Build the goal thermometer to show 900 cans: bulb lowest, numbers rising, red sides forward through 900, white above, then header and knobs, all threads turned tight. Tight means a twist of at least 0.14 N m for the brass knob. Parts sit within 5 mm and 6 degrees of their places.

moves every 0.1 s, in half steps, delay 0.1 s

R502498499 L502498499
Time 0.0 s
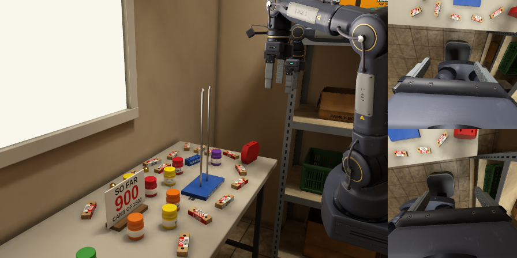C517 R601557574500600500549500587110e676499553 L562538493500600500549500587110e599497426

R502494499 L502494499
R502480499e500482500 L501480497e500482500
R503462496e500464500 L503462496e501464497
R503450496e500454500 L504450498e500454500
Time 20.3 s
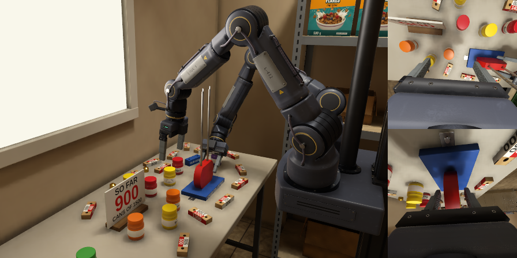C517 R514638550469574440589500454058e566524581 L480602506489599505546500589107e534494465

R509476516
R516462530
R522452545500502500500
R534446566504504498500
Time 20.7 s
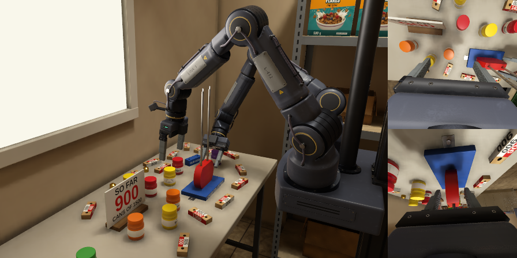C517 R516632554469574440589500454058e568520582 L480602506489599505546500589107e534494465

R541448587509506496540
R544456603519512489540
R549468614529520481540
R552480619533524476540
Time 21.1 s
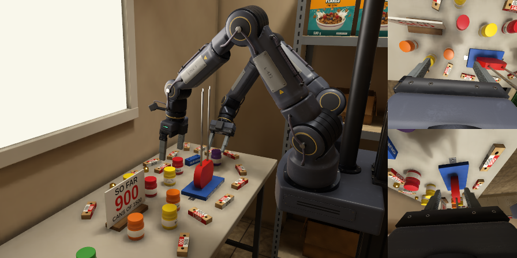C517 R524622574469581450585500448058e578510582 L480602507489599505546500589107e534494465

R552488626535526475540
R553496627532524474531e489492470
R555502627532524473500
R553512623531524471500
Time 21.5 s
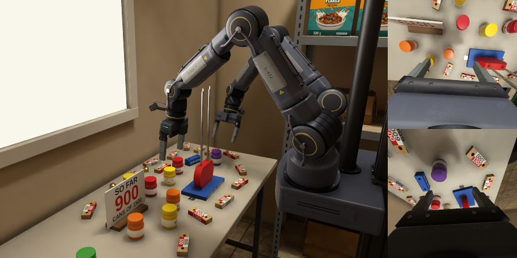C517 R536621600479595476574499433098e580504576 L480602506489599505546500589107e534495465

R552524621531524471500
R548542606525520473500
R542558589519516478500
R527564560510510489500
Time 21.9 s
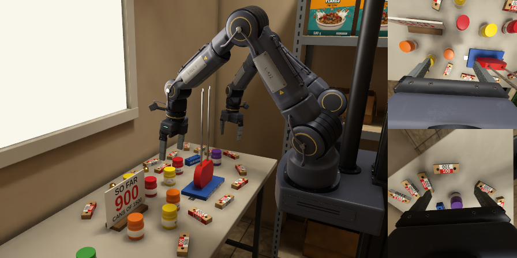C517 R546627624496600496562500422107e572511575 L480602506489599505546500589107e534495465

R515562533505504496500
R508546512
R503530503
R502512499
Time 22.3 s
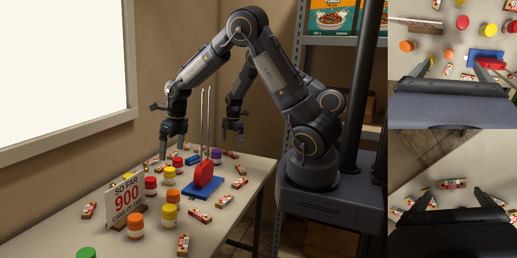C517 R549639631500600499560500420107e567521581 L480602507489599505546500589107e534495465

hold
R501498497
hold
R501500497
R502514499
R502530499
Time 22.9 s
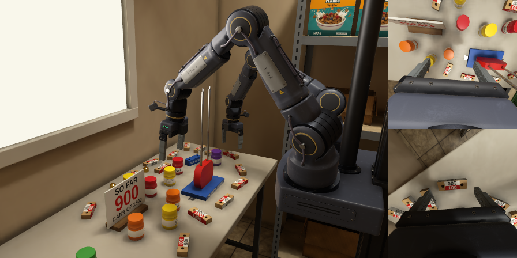C517 R549640631500600500560500420107e567523582 L480602506489599505546500589107e534495465

R499544498500502500500
R499552498
R502546499
R502532499
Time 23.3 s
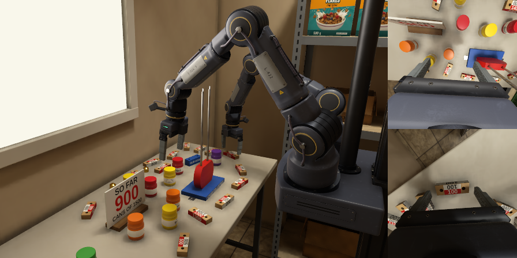C517 R549649631500600500559500420107e565529584 L480602507489599505546500589107e534495465

R502514499
R502504499
hold
R501498497500500500477
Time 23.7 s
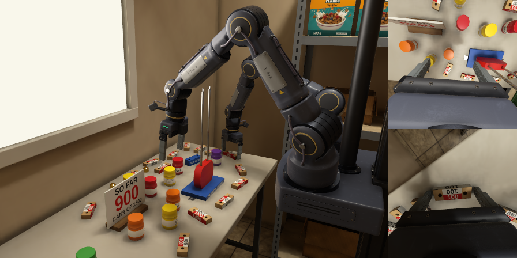C517 R549653631500600500559500420107e564532586 L480602507489599505546500589107e534495465

hold
hold
hold
hold
hold
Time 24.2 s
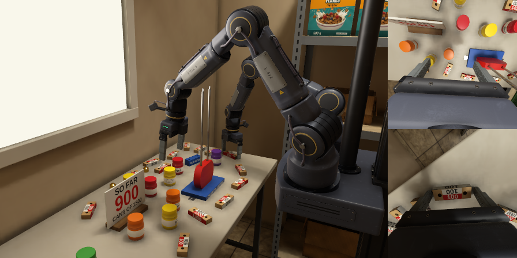C517 R549653631500600500559500420097e564532586 L480602507489599505546500589107e534495465

hold
hold
R502498499500500500495
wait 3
R499492498
R499482498
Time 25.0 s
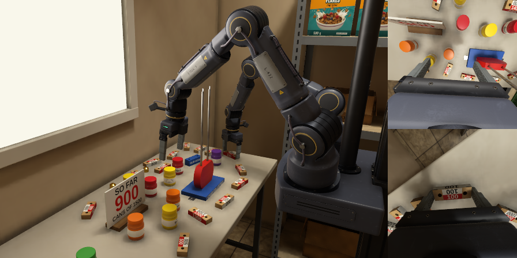C517 R549653631500600499559500420089e564532586 L480602507489599505546500589107e534495465

R501464497
R501444497
R497420493500496500500
R493402485500490500500
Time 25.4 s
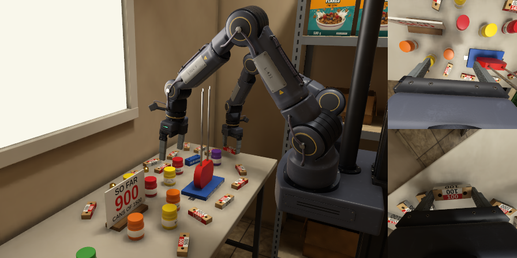C517 R549644631500600500560500420089e565527584 L480602507489599505546500589107e534495465

R487386477500476500500
R484378470500462500500e527424448
R478376462500448500500
R472378453500442500500
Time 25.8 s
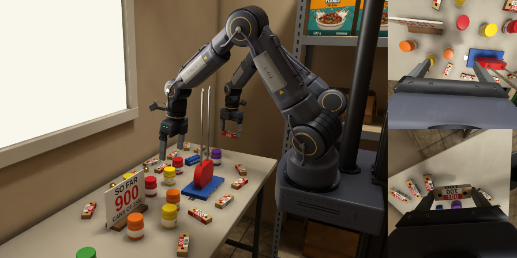C517 R546620626499600500575500434089e571512575 L480602507489599505546500589107e534494465

R468388449499440498500
R463390442500438500500
R459394433500438500500
R457400429500440500500
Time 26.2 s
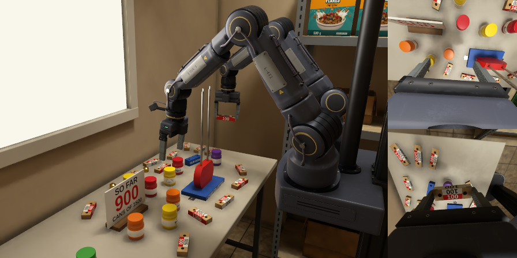C517 R538596614499600500596501474089e580497564 L480602506489599505546500589107e534494465

R454404427500440500500
R452404423500438500500
R454404422500438500500
R456406421500440500500
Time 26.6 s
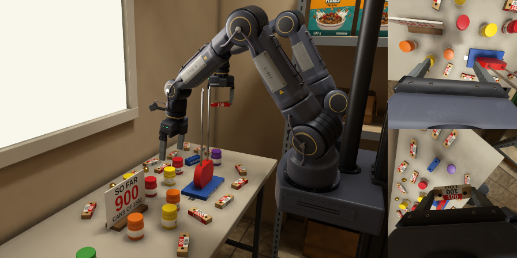C517 R528576599500600500598500519089e588490557 L480602506489599505546500589107e534494465

R460408421500442500500
R463404418500440500500
R472406418500440500500
R479408415500440500500
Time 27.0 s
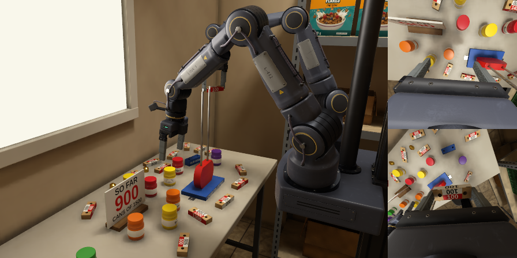C517 R519556582500600500581500559089e592487553 L480602506489599505546500589107e534494465

R489414406500442500500e505494472
R496426399500450500500
R492448394499464498500
R482468401499478498500
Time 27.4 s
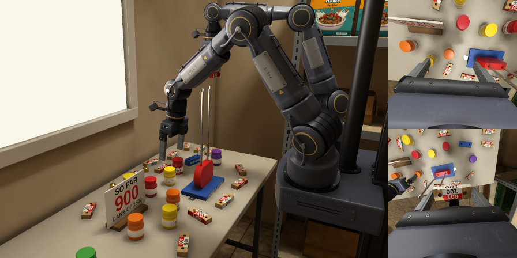C517 R517539562499600500552500586089e594486547 L480602506489599505546500589107e534494465

R475486419
R478492437498498501500
R486496460
R494498476
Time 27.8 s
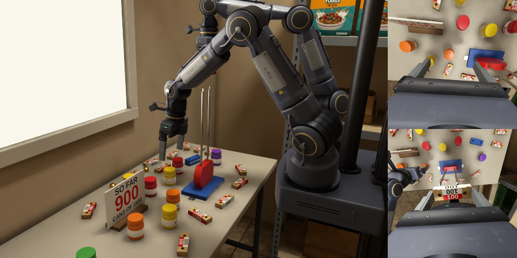C517 R512536546500600500546500589089e590487541 L480602506489599505546500589107e534494465

hold
hold
R503498501
hold
R503502501
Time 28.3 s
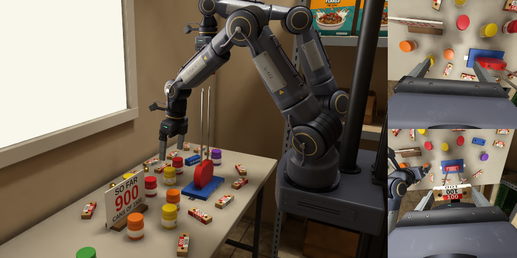C517 R511536544500600500546500589089e589488540 L480602506489599505546500589107e534494465

R503518501
R503534501
R502542499
R504542498
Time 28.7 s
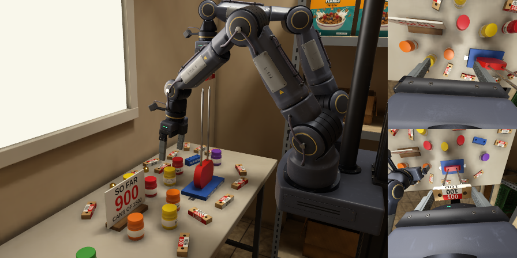C517 R511541544500600500546500589089e589488540 L480602506489599505546500589107e534494465

R504538500
R503532501501500502500
R503524501
R502518499
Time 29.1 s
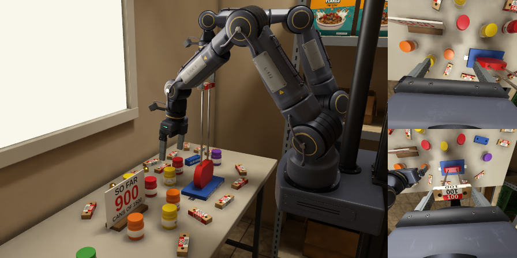C517 R511549544500600500546500589089e590488540 L480602506489599505546500589107e534494465

R502512499
R503508501
R503504501
hold
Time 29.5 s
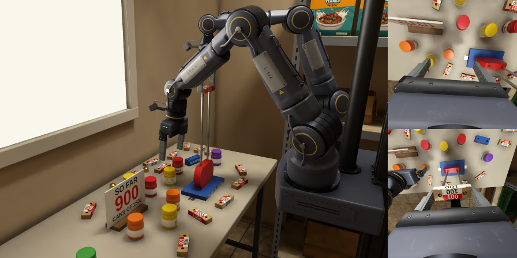C517 R511552544500600500546500589089e589488540 L480602506489599505546500589107e534494465

hold
hold
R502508499502500504500
R503516501503500507500
R503524501510500517500
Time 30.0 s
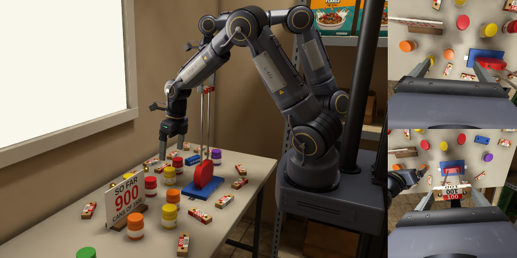C517 R511553544499600500546500589089e590487540 L480602506489599505546500589107e534494465

R501528502515500528500
R500532500518500536500
R501532502518500536500
R501532502517500534500e541488475
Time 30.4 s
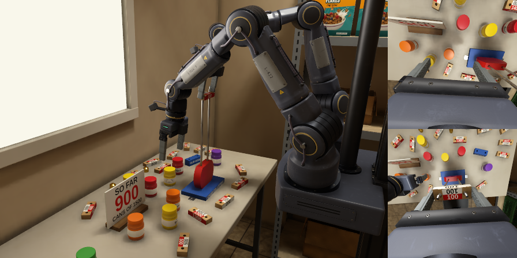C517 R511558544481598510546500589089e598484538 L480602506489599506546500589107e534494465

R500532500517500532500
R500536500513500525500
R500540500507500515500
R500548500502500504500
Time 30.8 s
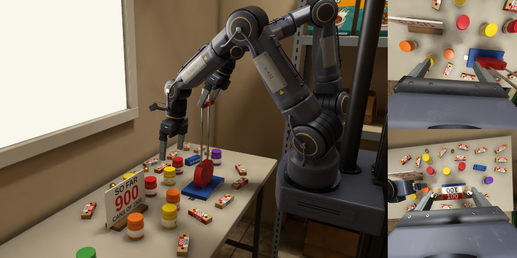C517 R510566544460589521546500589089e606482533 L480602506489599505546500589107e534495465

R501558502498500496500
R501564502498500495500
R500568500
R502568499
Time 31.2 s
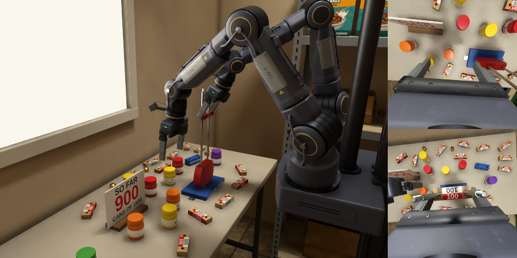C517 R510578544460589521546500589089e600484530 L480602506489599505546500589107e534495465

R502568499
R503568501
R502568499
R503568501
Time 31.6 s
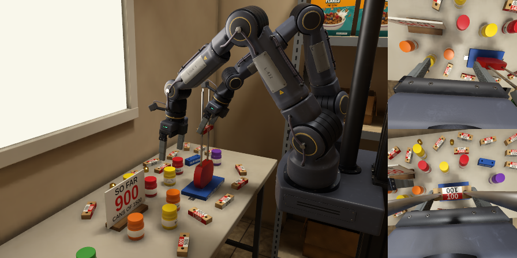C517 R510593544460589521547500589089e592488526 L480602506489599505546500589107e534495465

R502568499
R504568498
R504568500
R503564501
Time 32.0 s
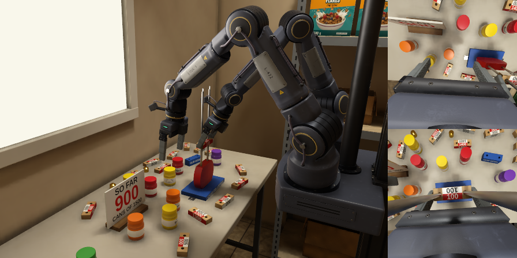C517 R510608544460589521547500588089e582494522 L480602506489599505546500589107e534495465

R502560499
R502552499
R502540499
R503530501
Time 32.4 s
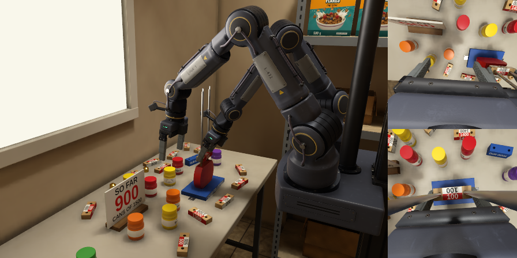C517 R510621544460589521546500589089e574502518 L480602506489599505546500589107e534495465

R503520501498500501518
hold
R502500499
hold
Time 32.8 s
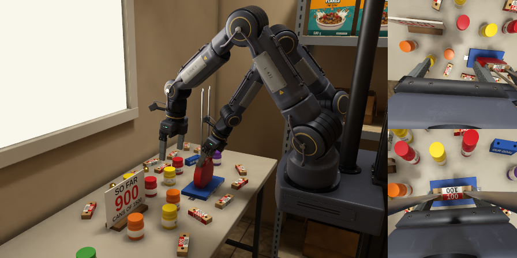C517 R510625544460589521547500588089e570505518 L480602506489599506546500589107e534495465

hold
hold
hold
hold
R514492496
